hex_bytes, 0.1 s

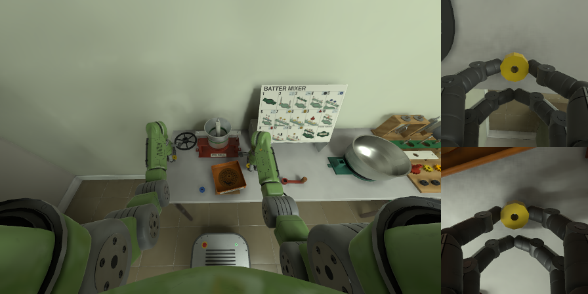R 186 782 412, 0 100 0, 1 0 100, 23, tips 19 -19 147, 18 20 146, -18 6 142, -18 -7 142. L -300 771 464, 0 100 1, 7 1 -100, 24, tips 19 19 146, 18 -20 146, -18 -6 142, -18 6 142. Base. Head 0 55. Camera 809, 0 82 58, 100 0 0

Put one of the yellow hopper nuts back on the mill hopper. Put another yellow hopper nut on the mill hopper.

8028037D4800800800EDD8008008008008008008008008008008008007F67FF7F6800800800ED7800800800800800800800800800800800800800800800800800
